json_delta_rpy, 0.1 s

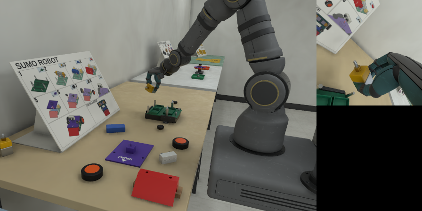R 468 -285 134, 18 -29 -94, 84 -45 30, 25, tips 13 20 104, 17 57 105, 3 58 105. Base. Camera 175 652 378, 26 -91 -32, -96 -29 5

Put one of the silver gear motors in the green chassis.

{"arm": {"position": {"x": -5.5, "y": 5.8, "z": -5.8}, "rotation": {"roll": -2.4, "pitch": 4.4, "yaw": 4.9}, "grip": 0.13}}
